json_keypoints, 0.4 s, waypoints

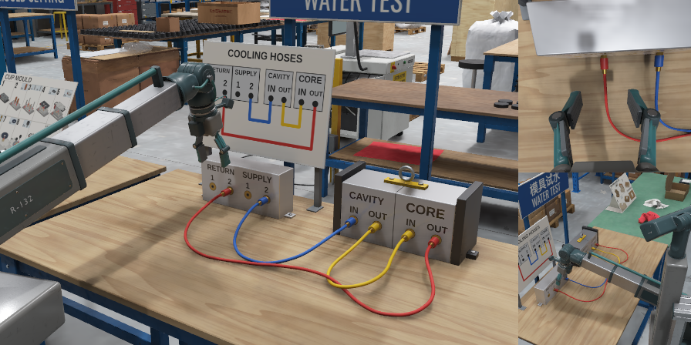R 224 763 156, 7 24 -97, 96 -28 0, 64. Base. Camera 812 -577 610, -31 90 -32, 95 32 -1
{"arm": {"points": [215.6, 734.7, 272.0, 183.3, 774.8, 155.8, 263.8, 751.5, 155.6]}, "base": [0.0, 0.0, 0.000]}

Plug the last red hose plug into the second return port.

{"arm": {"points": [208.5, 707.8, 307.2, 175.1, 749.8, 191.4, 258.8, 725.4, 191.1]}}
